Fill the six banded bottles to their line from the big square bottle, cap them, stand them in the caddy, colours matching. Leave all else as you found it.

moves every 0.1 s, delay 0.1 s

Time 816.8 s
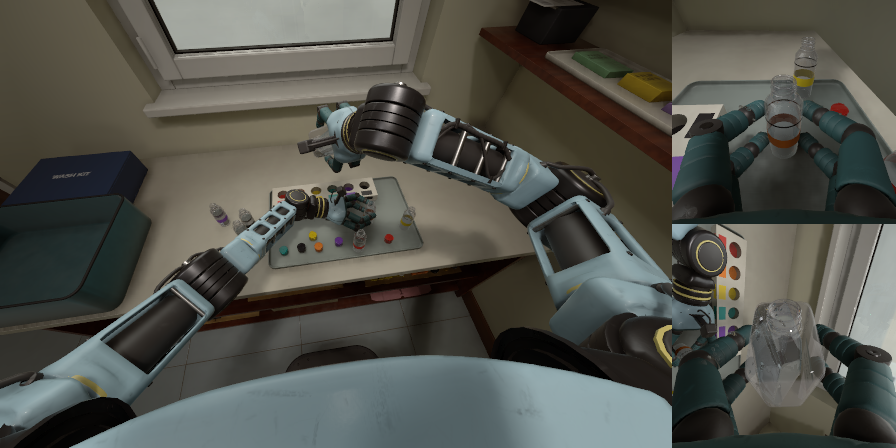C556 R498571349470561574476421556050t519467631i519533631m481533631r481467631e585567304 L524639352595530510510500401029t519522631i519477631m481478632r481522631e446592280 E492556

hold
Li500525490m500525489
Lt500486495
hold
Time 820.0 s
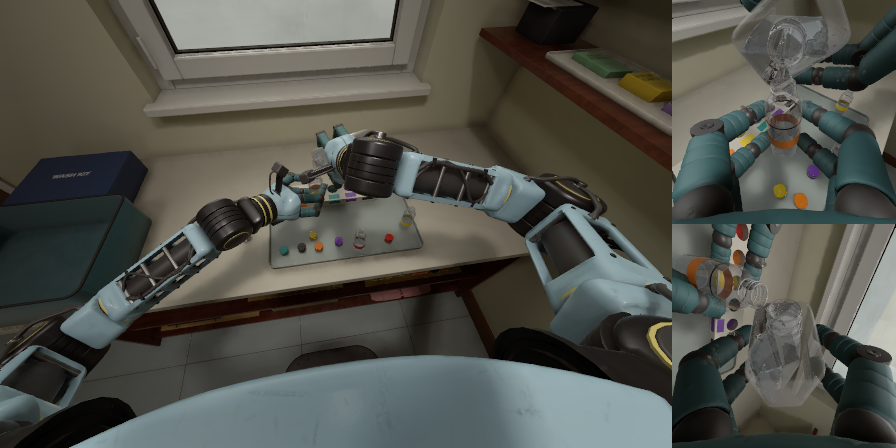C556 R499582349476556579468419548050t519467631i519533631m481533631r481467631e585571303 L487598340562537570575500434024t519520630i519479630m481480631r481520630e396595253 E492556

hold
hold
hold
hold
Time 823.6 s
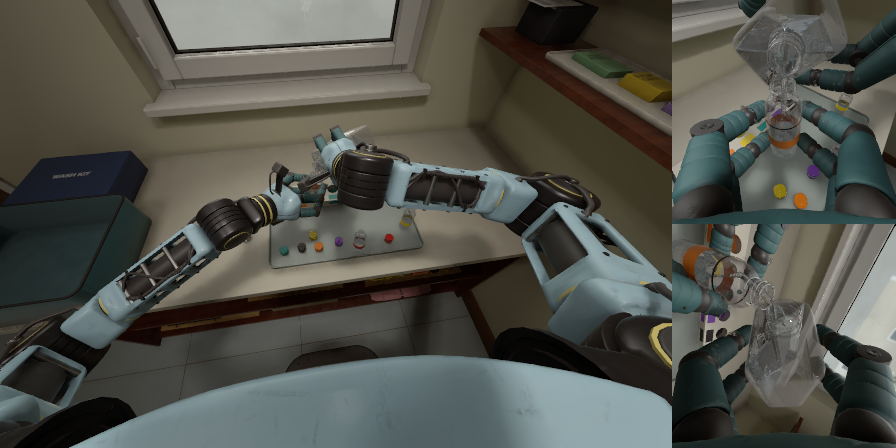C556 R503586350481551584461418541050t519467631i519533631m481533631r481467631e588575304 L491602340562537570575500434024t519520630i519479630m481480631r481520630e400599254 E492556

hold
hold
hold
hold
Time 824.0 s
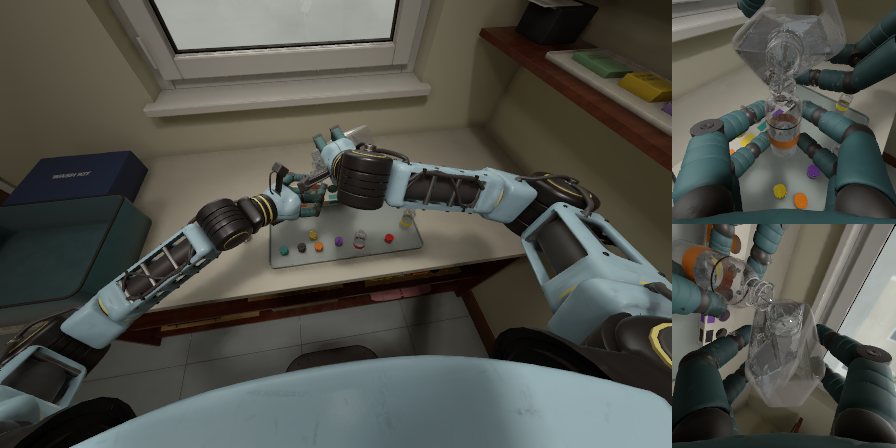C556 R499582350481551584461418541050t519467631i519533631m481533631r481467631e583571304 L487598340562537570575500434024t519520630i519479630m481480631r481520630e396595253 E492556

hold
hold
hold
hold
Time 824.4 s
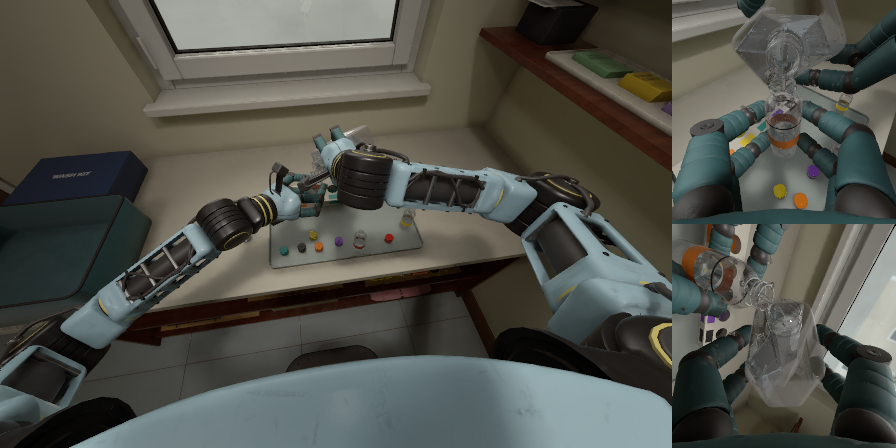C556 R498582350481551584461418541050t519467631i519533631m481533631r481467631e583571304 L487598340562537570575500434024t519520630i519479630m481480631r481520630e396595253 E492556

hold
hold
hold
hold
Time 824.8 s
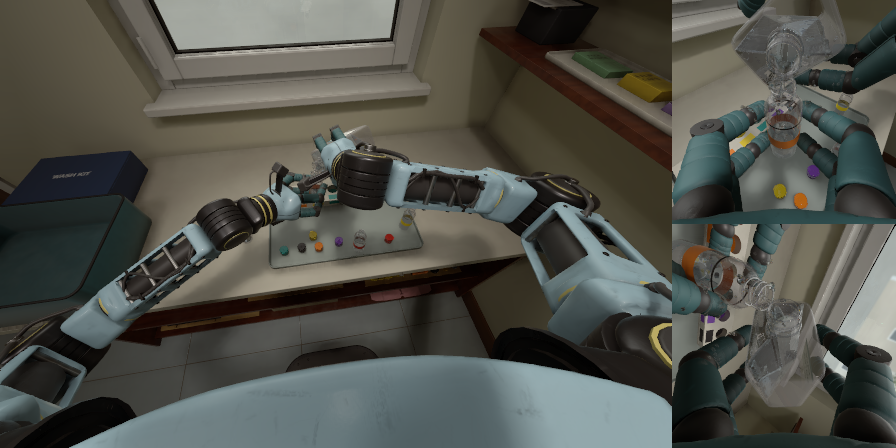C556 R498582350481551584461418541050t519467631i519533631m481533631r481467631e583571304 L487598340562537570575500434024t519520630i519479630m481480631r481520630e396595253 E492556

R500499498501500499500
hold
R500498498501500499500
R500498498501500499500
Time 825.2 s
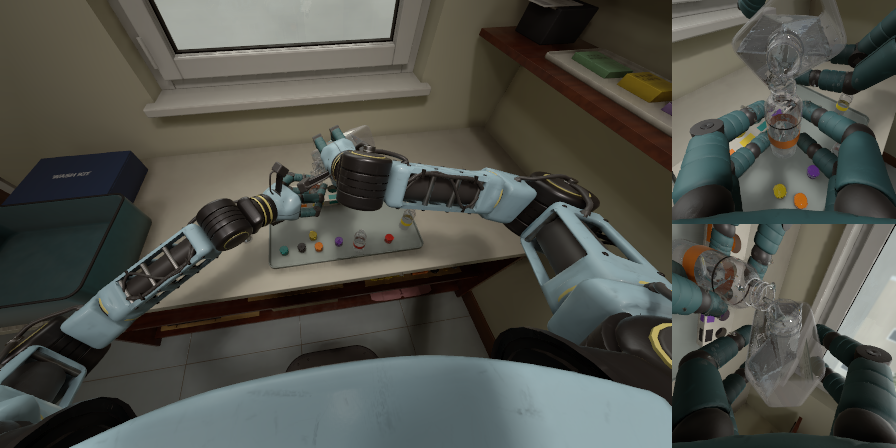C556 R498582349481551584460418541050t519467631i519533631m481533631r481467631e583571304 L487598340562537570575500434024t519520630i519479630m481480631r481520630e396595253 E492556

hold
hold
hold
hold
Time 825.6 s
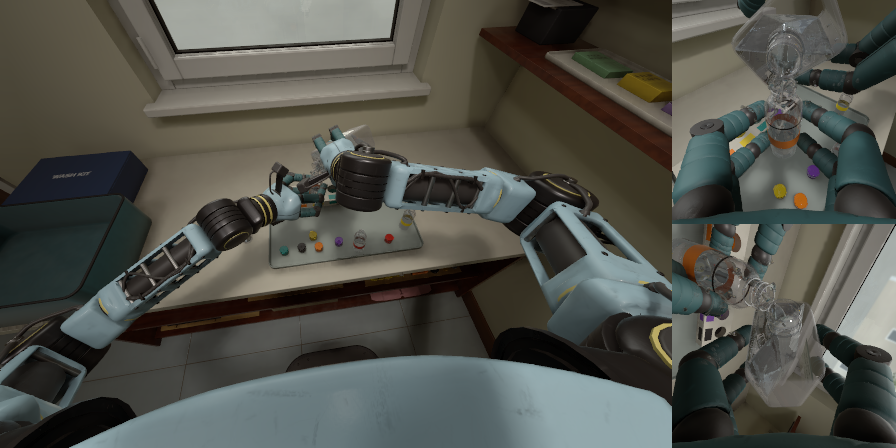C556 R498582349482551584460418541050t519467631i519533631m481533631r481467631e583571304 L487598340562537570575500434024t519520630i519479630m481480631r481520630e396595253 E492556

hold
hold
hold
hold
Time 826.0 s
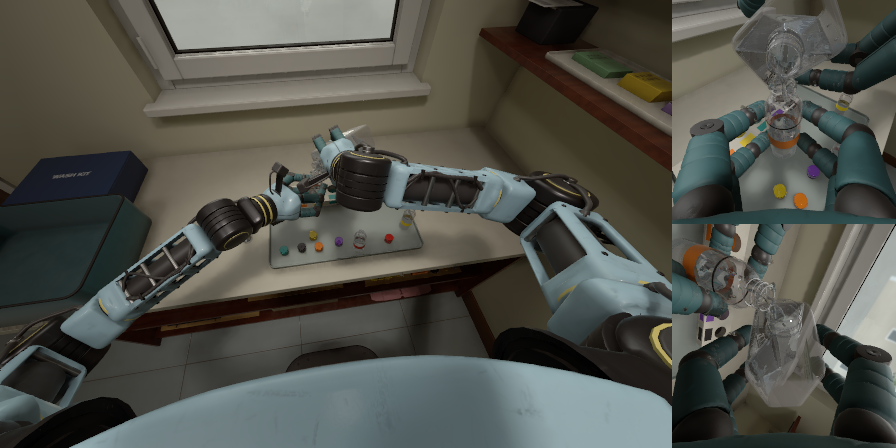C556 R498582349482551584460418541050t519467631i519533631m481533631r481467631e583571304 L487598340562537570575500434024t519520630i519479630m481480631r481520630e396595253 E492556

hold
hold
hold
hold
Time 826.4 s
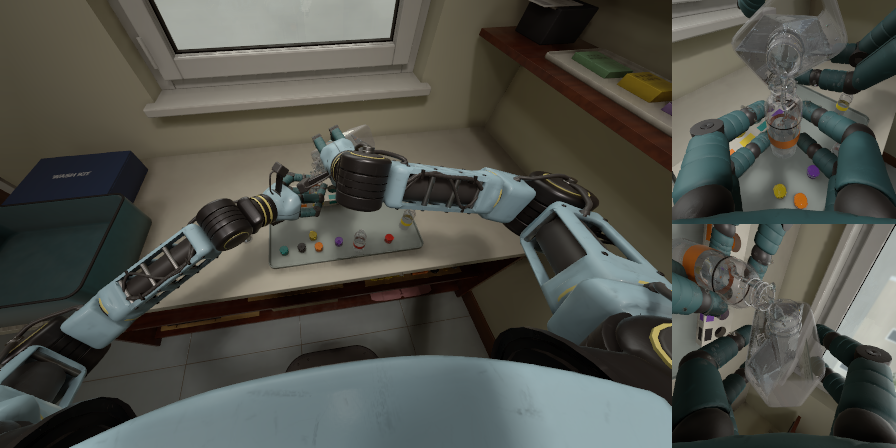C556 R498582349482551584460418541050t519467631i519533631m481533631r481467631e583571304 L487598340562537570575500434024t519520630i519479630m481479631r481520630e396595253 E492556

hold
hold
hold
hold
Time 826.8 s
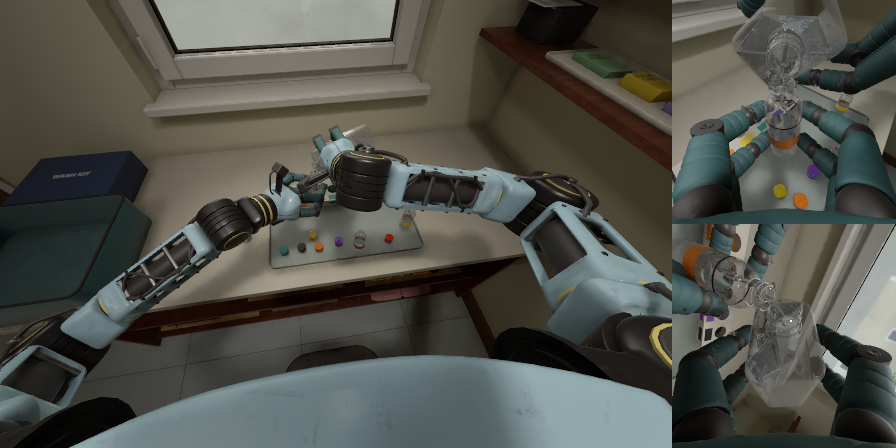C556 R498582349482551584460418541050t519467631i519533631m481533631r481467631e583571304 L487598340562537570575500434024t519520630i519479630m481479631r481520630e396595253 E492556

hold
hold
hold
hold
